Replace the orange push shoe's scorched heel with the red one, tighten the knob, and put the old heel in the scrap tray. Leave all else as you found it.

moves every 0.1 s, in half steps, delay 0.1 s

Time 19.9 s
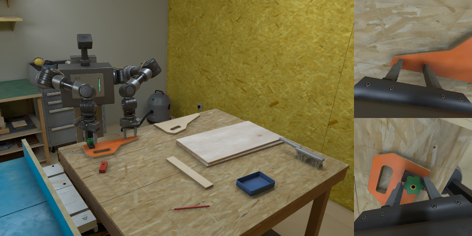C522 R384691619500600500414500551053e328605638 L436697650500600500411500454054e464599697

R501500498500612500500e500500500
R501502498500612500500e500502500
R503502499500612500500e504502501
R502502501500612500500e500502500
R500500500501612498500e498496499
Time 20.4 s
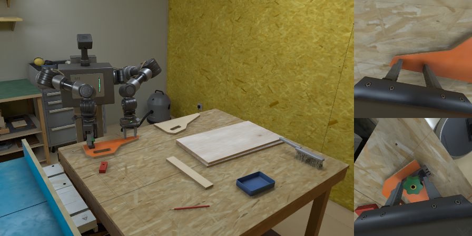C522 R385691619500600500511500599053e329605639 L436697650500600500411500454054e464599697

R500500500501612498500e498496499
R501500498500612500500e500502500
R501502498500612500500
R501502498500604500500
R501500498500566500500
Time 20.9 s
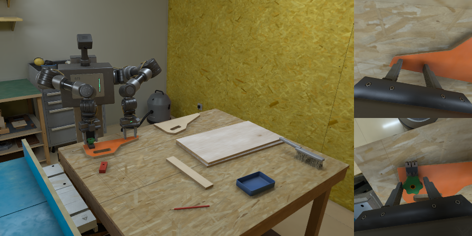C522 R384691619500600500592500540053e328607638 L436697650500600500411500454054e464599697

hold
hold
hold
R501502498500500500483
hold
hold
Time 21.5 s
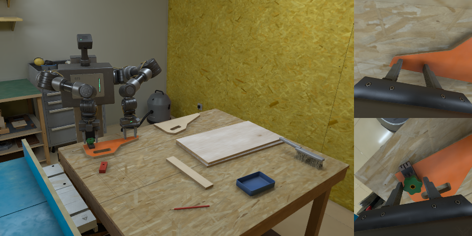C522 R385691619500600500598500522053e328608637 L436697650500600500411500454054e464599697

hold
hold
hold
R500500500500482500500
R500500500500452500500e501484504
R501500498502422501500
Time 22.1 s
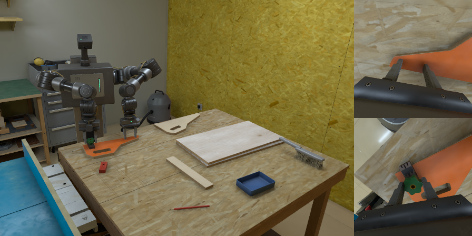C522 R384691619500600499596500527044e328608637 L436697650500600500411500454054e464599697

R503500499502402501500
R501500498500392500500
R501500498500388500500e506470513
R501500498500388500500
R501500498500388500500
